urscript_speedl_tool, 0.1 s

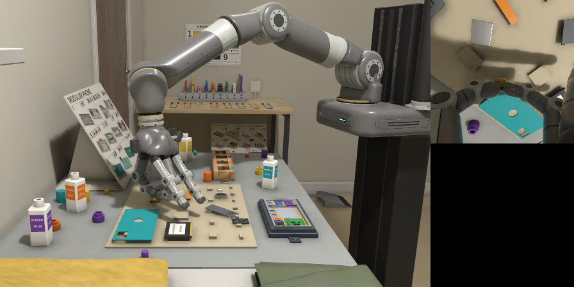R -135 369 1003, 8 99 -7, 76 -11 -64, 5, tips 0 -16 158, 30 114 166, 0 12 160, -30 120 161. Camera 407, 0 23 97, 100 -2 0

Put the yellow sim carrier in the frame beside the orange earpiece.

speedl(in_tool([0.111, 0.146, 0.014, 0.05, -0.19, 1.55]), a=5)
rq_move(251)
set_thumb([0.000, 0.000, 0.000])
set_index([0.000, 0.000, 0.000])
set_middle([0.000, 0.000, 0.000])
set_ring([0.000, 0.000, 0.000])
